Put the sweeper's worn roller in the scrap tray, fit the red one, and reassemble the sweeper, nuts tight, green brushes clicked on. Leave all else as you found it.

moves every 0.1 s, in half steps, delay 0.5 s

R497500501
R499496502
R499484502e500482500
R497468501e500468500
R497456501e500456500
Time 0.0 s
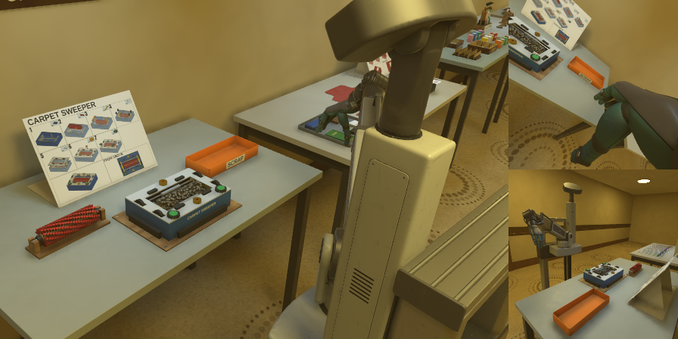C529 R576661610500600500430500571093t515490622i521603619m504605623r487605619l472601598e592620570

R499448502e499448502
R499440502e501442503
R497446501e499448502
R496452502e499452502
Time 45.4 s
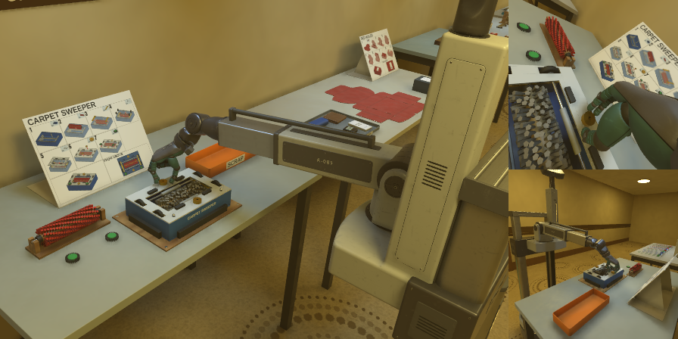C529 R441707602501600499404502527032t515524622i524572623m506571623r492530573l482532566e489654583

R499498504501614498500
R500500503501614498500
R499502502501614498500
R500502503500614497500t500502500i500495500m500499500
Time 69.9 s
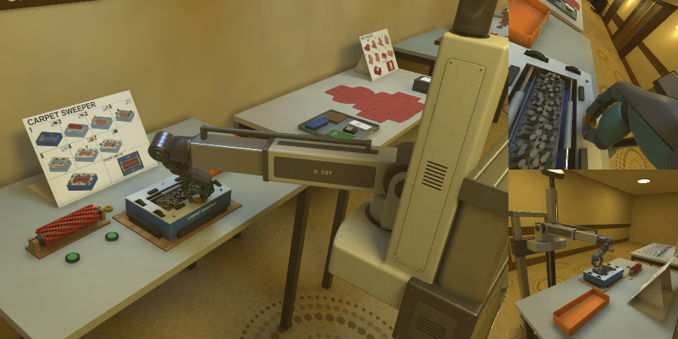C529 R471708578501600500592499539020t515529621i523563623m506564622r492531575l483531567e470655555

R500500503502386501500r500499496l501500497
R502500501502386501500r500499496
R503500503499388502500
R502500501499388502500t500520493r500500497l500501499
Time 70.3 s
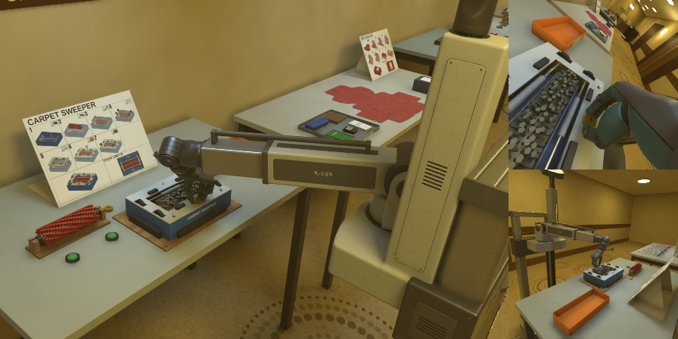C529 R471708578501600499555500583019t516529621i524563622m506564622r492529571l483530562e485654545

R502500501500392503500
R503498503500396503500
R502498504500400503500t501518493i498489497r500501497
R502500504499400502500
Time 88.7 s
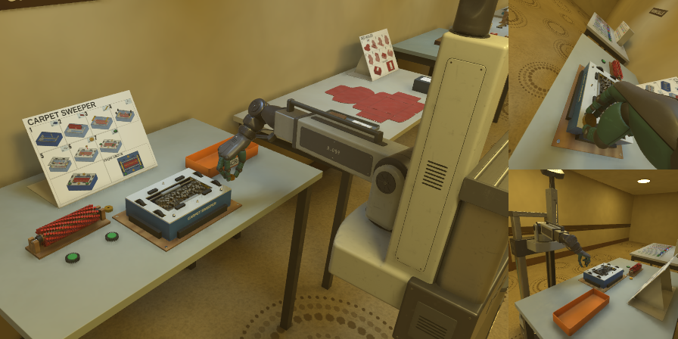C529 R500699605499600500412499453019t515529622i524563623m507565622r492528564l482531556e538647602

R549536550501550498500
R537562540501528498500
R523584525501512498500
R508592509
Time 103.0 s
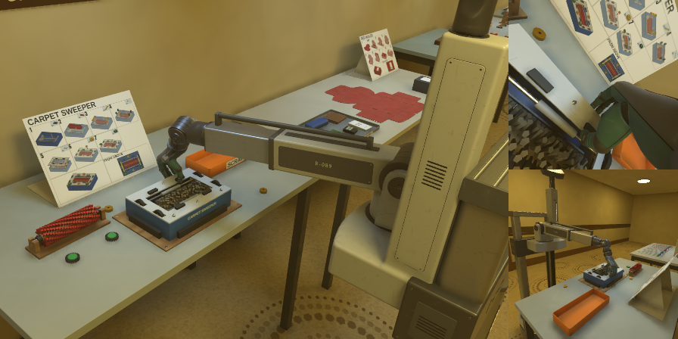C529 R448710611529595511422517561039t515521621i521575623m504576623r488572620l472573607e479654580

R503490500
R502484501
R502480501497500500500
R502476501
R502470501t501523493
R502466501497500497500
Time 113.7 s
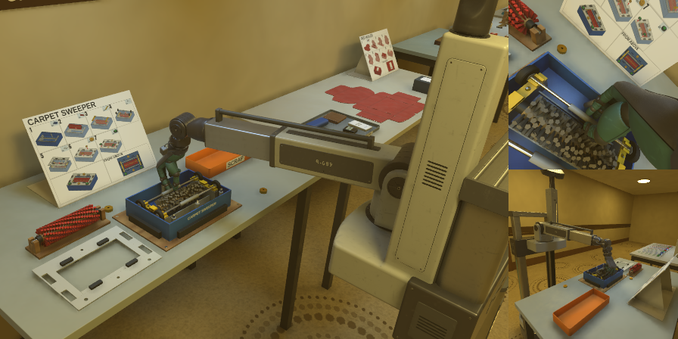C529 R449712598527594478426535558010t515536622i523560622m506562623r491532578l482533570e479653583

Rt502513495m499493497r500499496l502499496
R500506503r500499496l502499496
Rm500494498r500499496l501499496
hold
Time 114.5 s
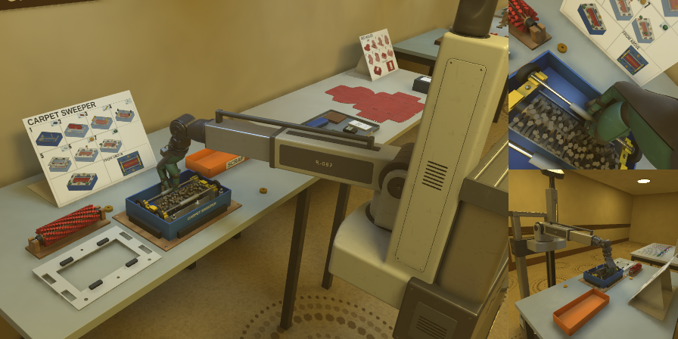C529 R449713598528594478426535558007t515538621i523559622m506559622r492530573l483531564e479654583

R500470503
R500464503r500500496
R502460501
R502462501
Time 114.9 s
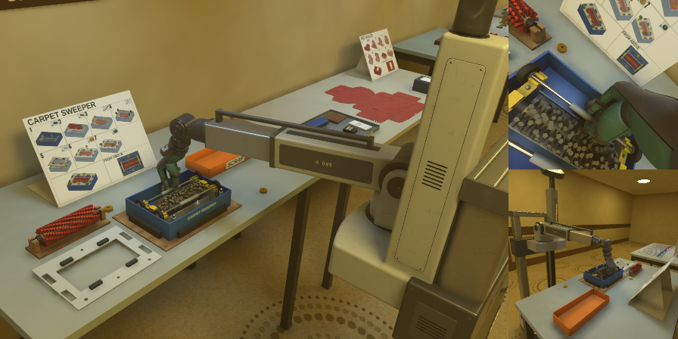C529 R449712598528594478426535558007t515538621i523560622m506560623r492529569l484530560e479652583

R500474500
Rr500500497
hold
R500500503
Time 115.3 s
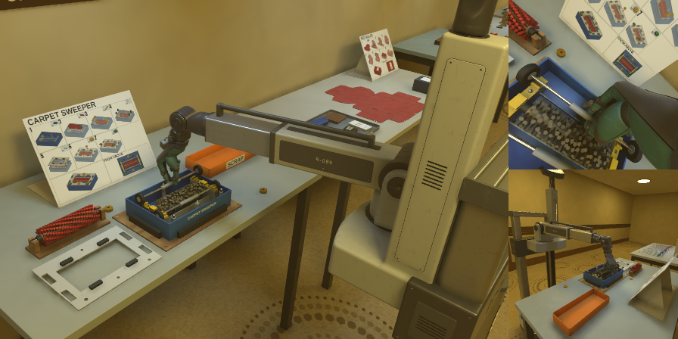C529 R449704598528594478426535558007t515538621i523560622m506560623r492528566l483530557e479646583

R499498504
R494482510
R482468521502500504500
R458474545508500512500
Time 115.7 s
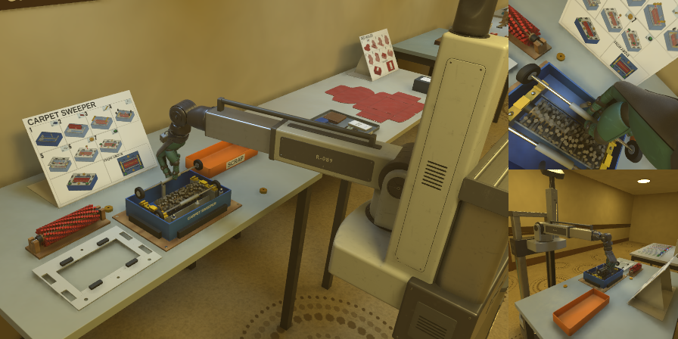C529 R449701598528594478426535558007t515538621i523560622m506560623r492528564l483530557e479644583

R437490567514500520500
R425498578516500522500
R421500582517500523500
R421506582519500527500
R426516576519500527500t501512496
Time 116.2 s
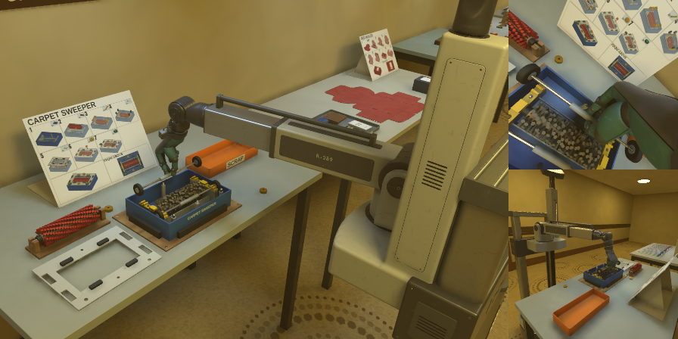C529 R444697603524595481425531559007t515538621i523560622m506560623r492528564l483530557e476640586

R443544559513500519500
R463574539
R483588520502500504500
R495588506
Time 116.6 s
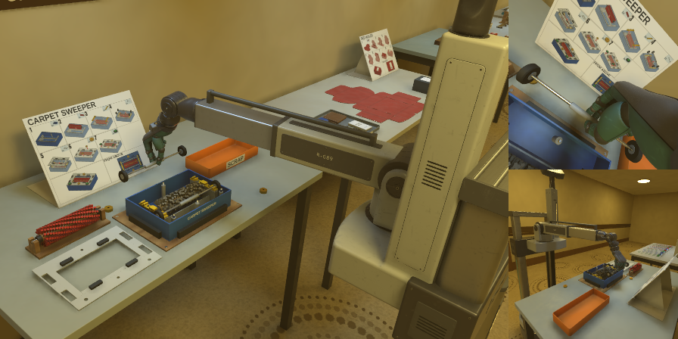C529 R429697618510599491422514561007t515538621i523560622m506560623r492528564l483530557e468644596

R501576498
R501556498
R502532501
R502516501t501509497i499496499m500495498r500500499
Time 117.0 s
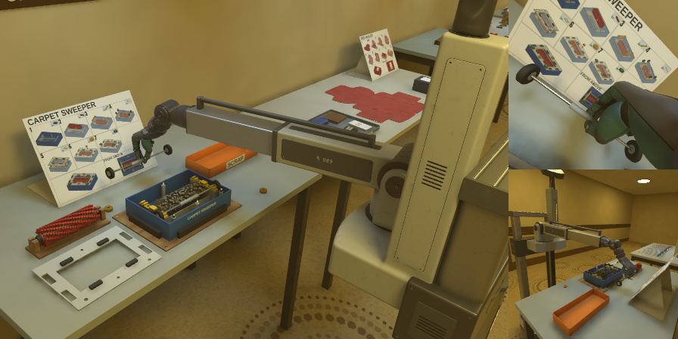C529 R417708629500600498421501561007t515538621i523560622m506560623r492528564l483530557e462657602

Rt500503499i500499500m500498499l501500500
Rt500499500i500501500m500501500r499500500l500500499
Rr499500500l500500501
Ri500501500m500501500r500500499l500500501
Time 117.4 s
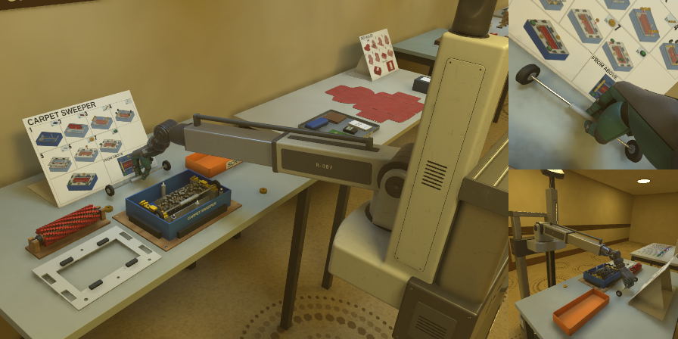C529 R417723629499600498421501561007t515537621i523560622m506560623r492528564l483530557e462669602

Rt500499500i500501500m500501500r501500500
Rt500497500i500503501m500503500
Rt500494500i500505500m500505500r500500503l500500504
Ri500504500m500504500r499499505l500501508
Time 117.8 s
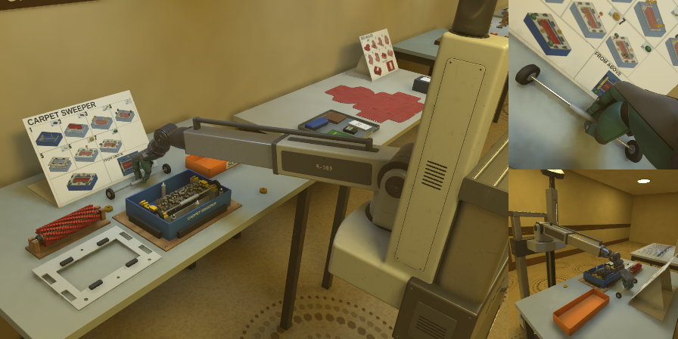C529 R417724629499600498421500561010t515536622i523561623m507561623r492528564l483530556e462669602

Rm500502500r499502508l500500506
Rr499501506l500501509
Rl500501506
Rr500501503l500502505
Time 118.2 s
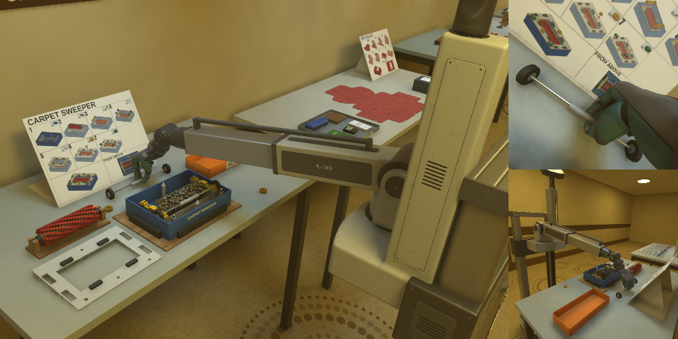C529 R417724629499600498421500561014t515534622i523563623m507563623r493528565l483530557e462669602

Rr500501502l500501502
Rr500501502l500501502
Rr500501502l500501502
hold
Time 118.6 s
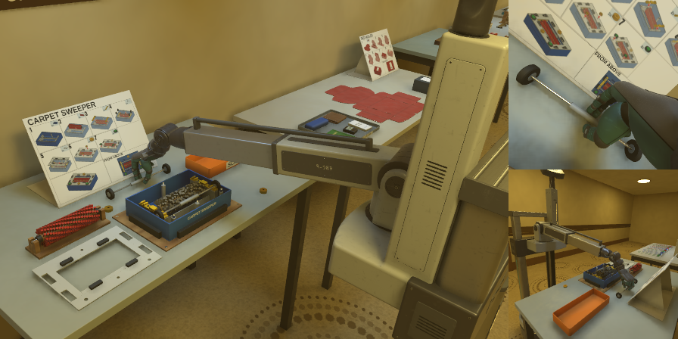C529 R417724629499600498421500561021t515530622i523566623m507566623r492529574l482531566e462669602

R502494501
R502470501
R502442501
R504420498
R509412492500498500500
R519422482501482498500
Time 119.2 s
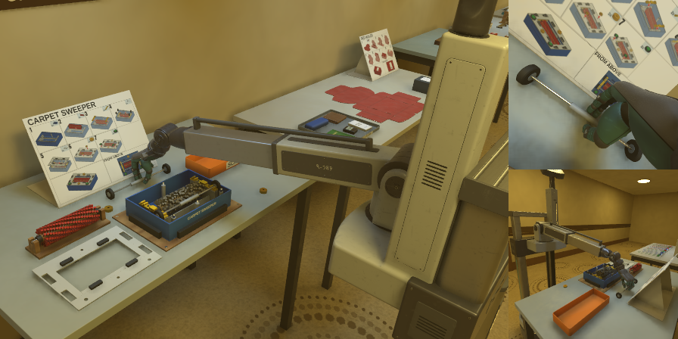C529 R417724629499600498421500561021t515530622i523566623m507566623r492531578l482533570e462669602

R525442474501464496500t500501500i500499500m500498500
R525464474501446493500t501500500m500499500
R525482474501434490500t501505499i500498500m500498499r500500499l501500500
R528490474501430490500t500501500i501500500m500499500r499500500l500500501
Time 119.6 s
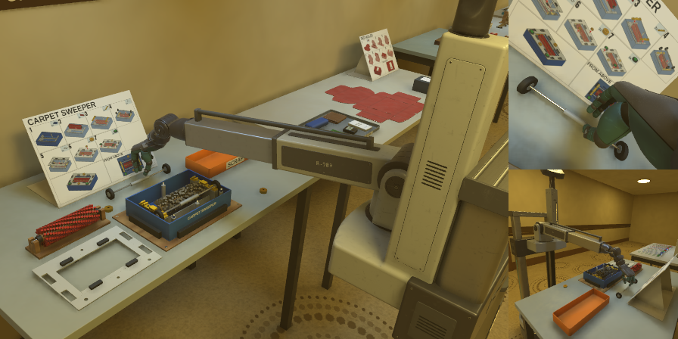C529 R418710629499600498421500561021t515530622i523566623m507566623r492531578l482533570e464655601

R531496471499430492500l500500501
R532500467499428492500t500505499i500497500m500497500r500500498l501500499
R536500465501426490500t500500501i500499500m500499500r500500499l501500500
R537500463501428490500t500501500
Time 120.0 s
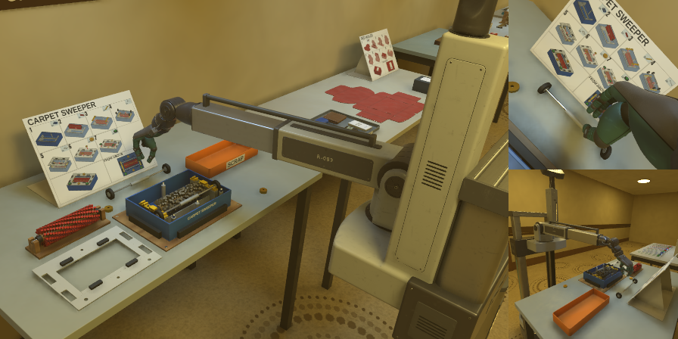C529 R423699623503600500406503534020t515530622i523566623m507565623r492531578l482533570e469646603

R536502462499428492500t500498501i500499500l500500501
R536502462501428490500i500499500
R537502463502428491500
R538502462504428493500
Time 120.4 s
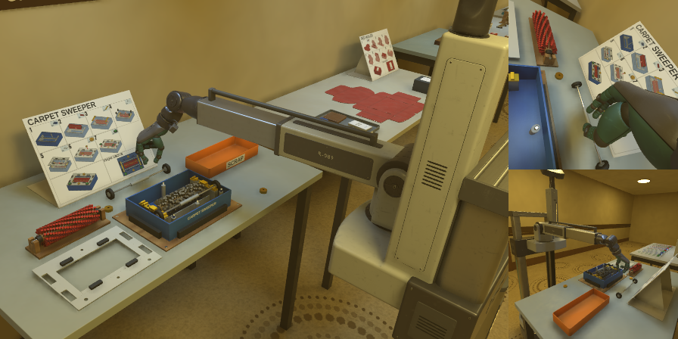C529 R429698616509600505402509483014t515534621i524564623m507563623r491531578l482532570e472644607

R538502462507428495500
R538502462508428497500
R538502462508428499500
R538502462508426499500
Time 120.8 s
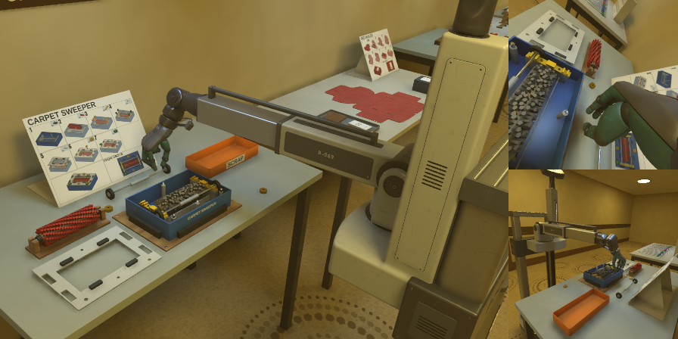C529 R438698607510599513430516431015t515532622i524563623m507563623r491531578l482532570e470643607

R540500463508428497500
R540500463508428497500
R540502463510430498500
R541502464510428498500
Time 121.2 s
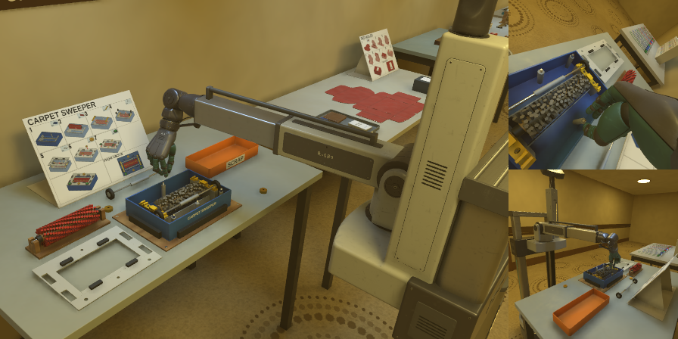C529 R445698600503598522468522408016t515532622i524563623m507563623r491531578l482532570e470642600

R539502468508428499500
R533504471508428499500
R528508477508432499500
R521522481506456500500
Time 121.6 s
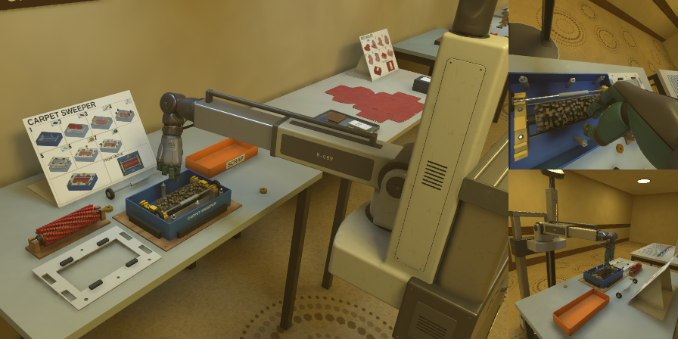C529 R454698590488596527526529408016t515532622i524563623m507563623r491531578l482532570e471641588

R519536485503480500500
R511526491501494498500
R504510498
hold
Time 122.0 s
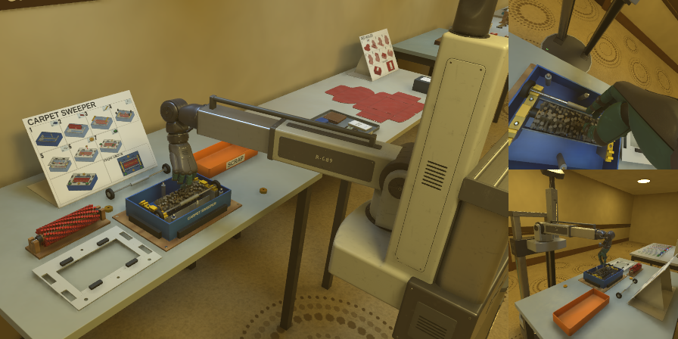C529 R461699584474594523568535435016t515532622i524563623m507563623r491531578l482532570e475642576

hold
R500526503
R500548503
R500544503
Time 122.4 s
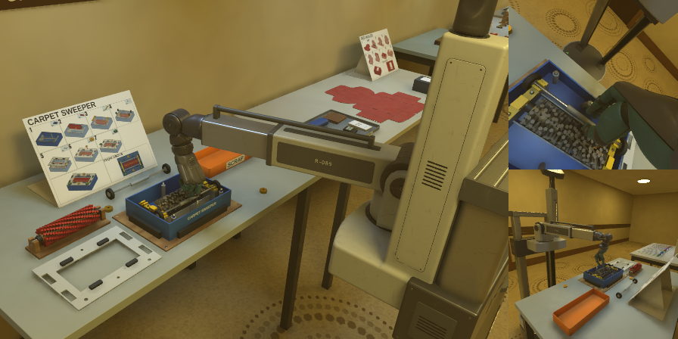C529 R463704581472594522574535442016t515532622i524563623m507563623r491531578l482532570e477646572

R500526503497500500500t500502500i500497500m500499501
R497514503t499504500i500494499m500496500
R497510503t499498501m500495500
Rt499498501i500499500m500499500
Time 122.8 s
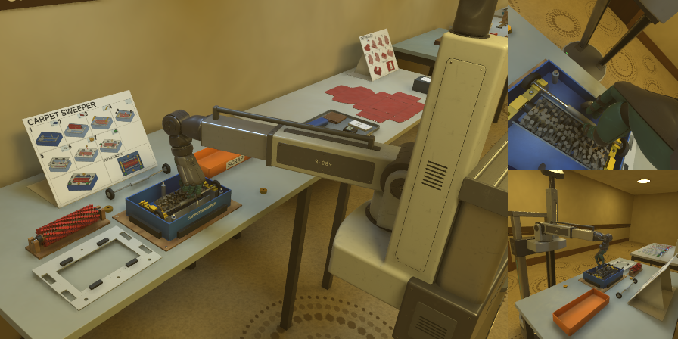C529 R463708581473594522574535442016t515532622i524563623m507563623r491531578l482532570e476650572

Rt500504498i499497499m499498498r500500499l501500499
Rt501510496i499496499m499496497r500499496l502499496
Rt501513495i499494498m499494497
Rr500499496l502499496
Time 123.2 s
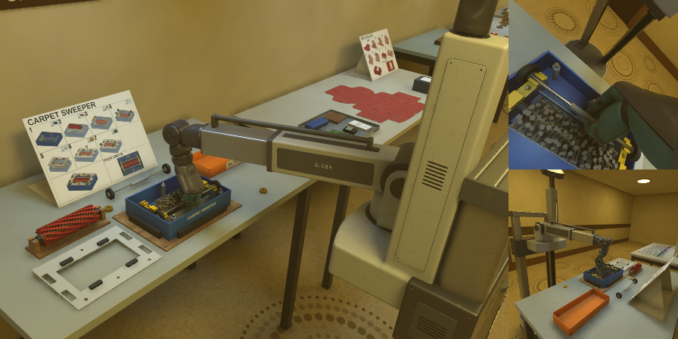C529 R463713581472594521574535442008t516537621i524560622m507560623r491531578l482532570e476653573

R500504503r500499496l502500496
Rm500495498r500499496l501499496
Rr500499496l501499496
R502500501t501511496r500499496l500499496
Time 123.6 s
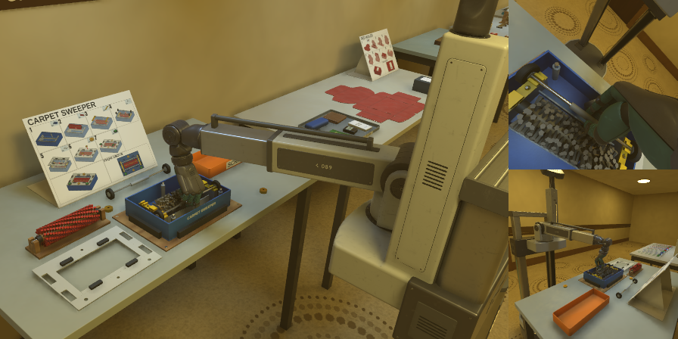C529 R463713581473594521574534442007t516537621i524559622m506560622r491531576l482532567e476653573

R502494501r500499496
R502488501i498493498r500499496
R502480501r500500496l500501499
R500470503r500500496l501501499
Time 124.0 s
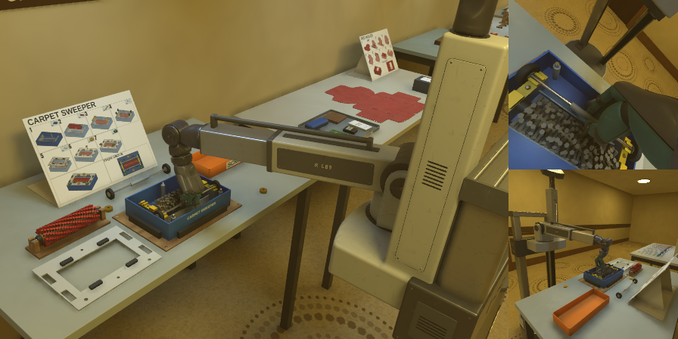C529 R463713581473594521574534442007t516538621i524559622m506560622r492530572l484530562e476653573

R500464503
R500460503r500500497
R500462503
R500474503
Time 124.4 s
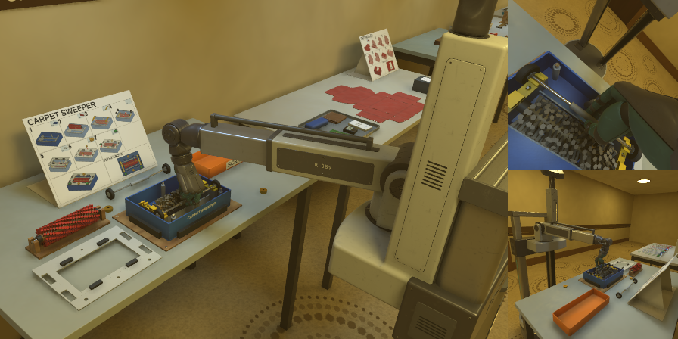C529 R463711581473594521574534442007t515537621i524560622m506560622r492528568l483530558e476651573

hold
hold
hold
R502500501
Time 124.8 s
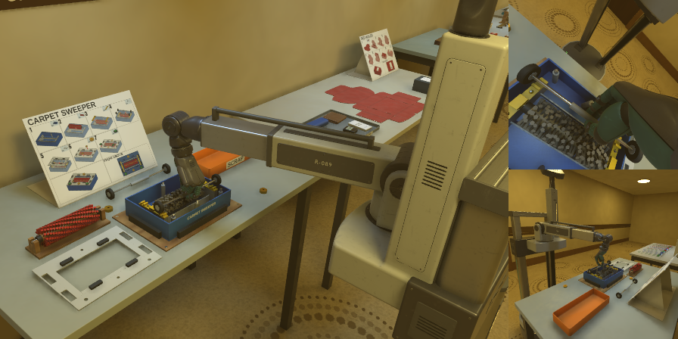C529 R463703581472594521574535442007t515538621i523560622m506560622r492529566l484531557e476645573

R500496503500502500500
R495484509500504500500
R488472514500510500500
R487476515496530499500
R486488517493550499500
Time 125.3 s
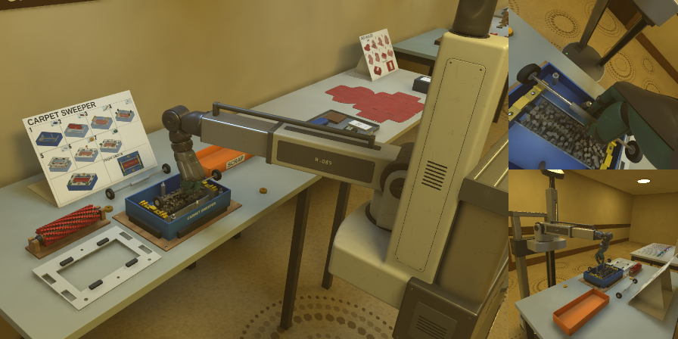C529 R463701581472594521574535442007t515538621i523560622m506560622r492529565l484531557e476644573

R482498521493558499500
R478500526493562499500
R475500529493562499500
R475500529492562501500
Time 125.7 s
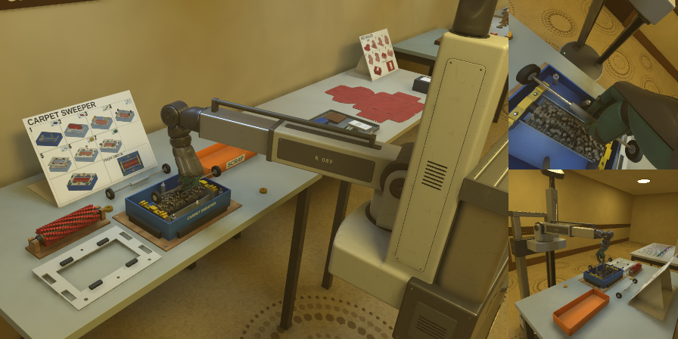C529 R461697583475594523567534434007t515537621i523560622m506560622r492529565l484531557e474640576

R475498529492562501500
R475498529492560501500
R475498529493560502500
R477500530493562502500
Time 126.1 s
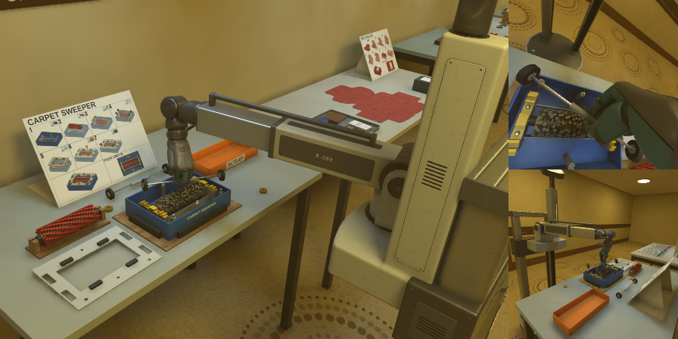C529 R457697588488596527531529410007t515537621i523560622m506560622r492529565l484531557e472640586

R475500529492562501500
R475498529492562501500
R475498532493562502500
R477498530495562503500
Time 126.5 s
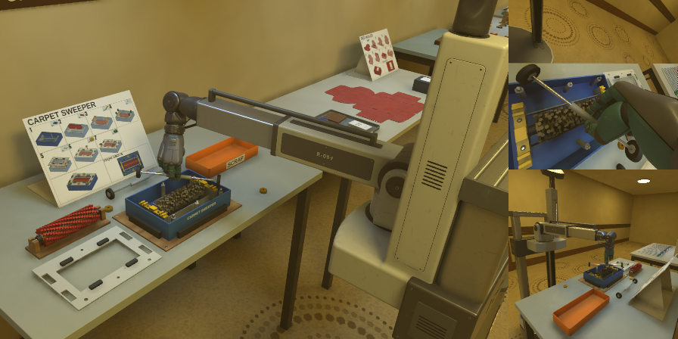C529 R451697594500597524487523404007t515537621i523560622m506560622r492529565l484531557e472641595

R477498530495560506500
R478498528496560507500
R479498530499562507500
R478498528499562507500
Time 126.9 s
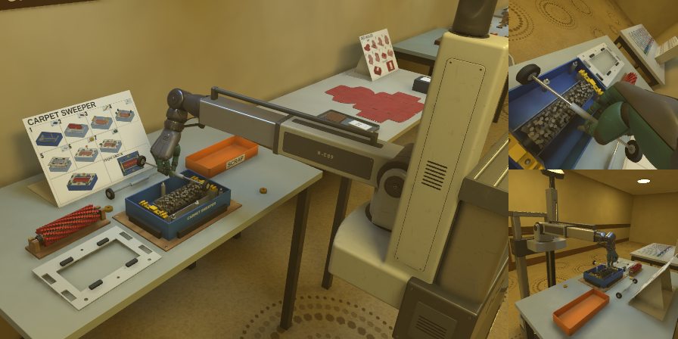C529 R446697600509598516445518419007t515537621i523560622m506560622r492529565l484531557e474642602

R478498528499562507500t500512495m500496499r500500497
R478500528501562508500
R479500527501562508500
R479500527501562508500
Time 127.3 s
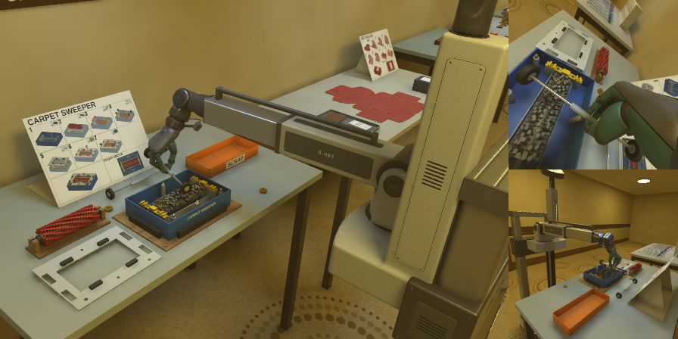C529 R441697606511599508414513451007t515537621i523560622m506560622r492529565l484531557e478643603

R481502525501562508500m500494497
R483506522501562508500
R484508521501562508500
R486514519501560508500
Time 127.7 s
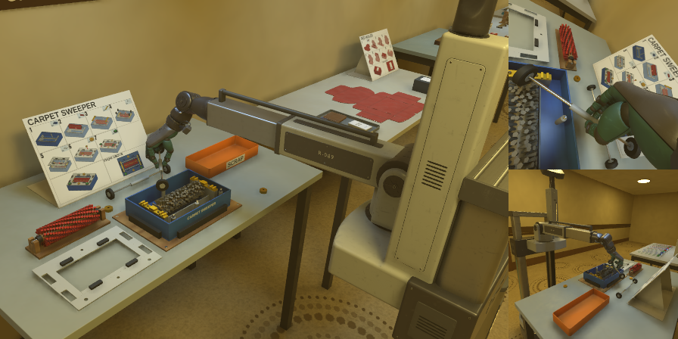C529 R436697612508600502400508495007t514538620i523560622m506561623r492528565l484531557e480644601

R484536521500544506500
R482560521502526501500t503511496
R488580514502512501500
R496588505
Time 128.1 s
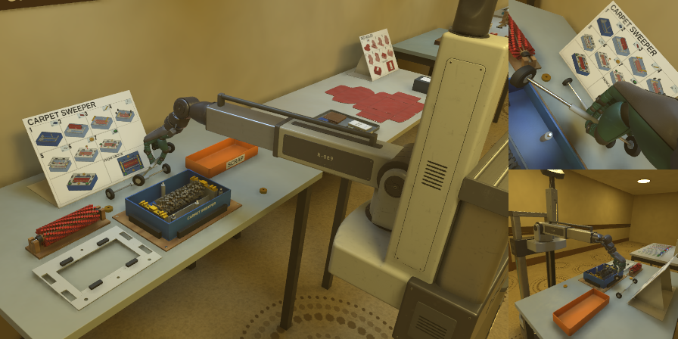C529 R432698617502600498409503541007t514538620i523559622m506561622r492528565l484531557e478646595

R502578501
R502560501
R502534501
R502514501t501509497i499494499m500496499r500500499l500500501
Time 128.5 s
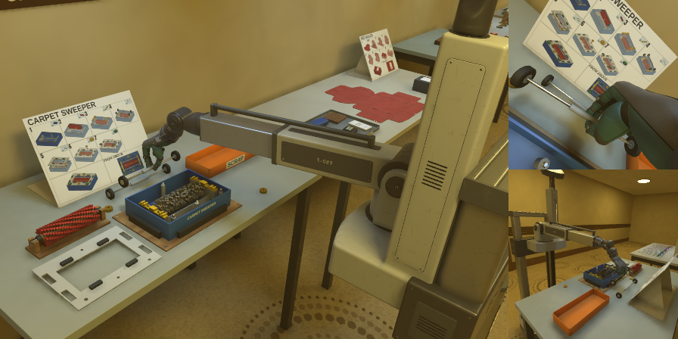C529 R428710620499600498421500561007t515538621i523560622m506561622r492528565l484531557e474657593

Rt500503499i500498500m500499500l500500501
Rt500499500i500500499m500501500r499500500l501500500
Ri500501500r499500500l501500500
Rt500499500i500501500r500500499
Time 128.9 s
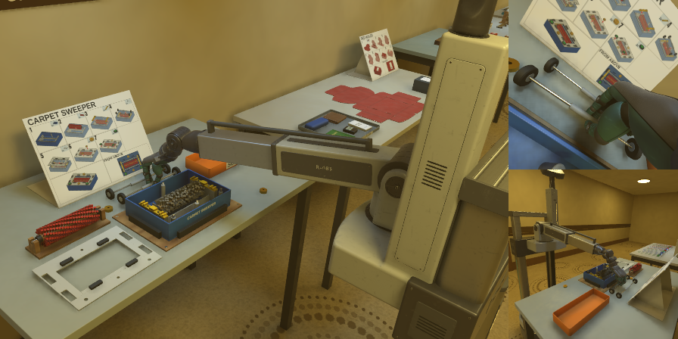C529 R428723620498600498421500561007t515538621i523560622m506560622r492528565l484531557e474668593

Ri500502500m500501500r500500499
Rt500498500i500503500m500503500
hold
Rt500496500r500500503l500500502
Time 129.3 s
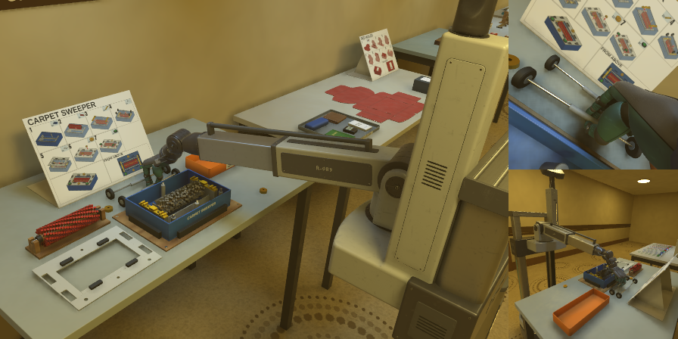C529 R428724620498600499421500561010t515536621i523560622m507562623r492528565l483531556e474669593

Rt500496500i500501500m500501500l500500505
Ri500501500m500501500r499502509l499501510
Rt500498500i500502500l499501507
Rt500498500r500501505
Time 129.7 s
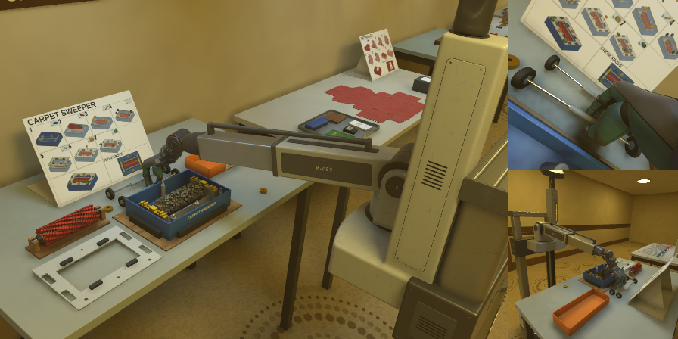C529 R428724620498600499421500561014t515534621i523563623m507564623r492528565l483531556e474669593

Rt500499501r500501503l500501502
Rr500501503l500501506
R500494500
R502470501t501500500r500501502l500501502
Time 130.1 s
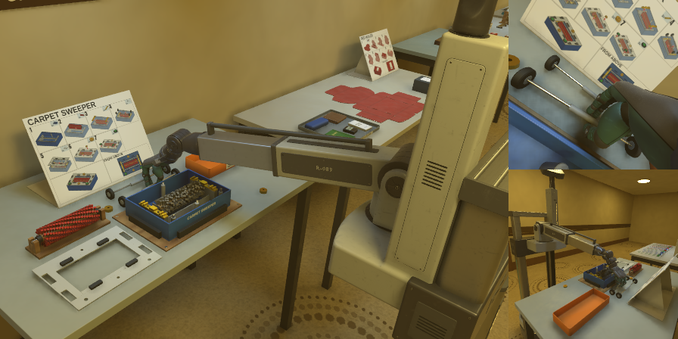C529 R428724620498600499421500561020t515530621i523565623m507565623r491530573l482531564e474669593

R502440501l500501501
R508416499
R518408497500504500500l500500501
R535422493500520500500
R549446487498540499500t500501500i500501500
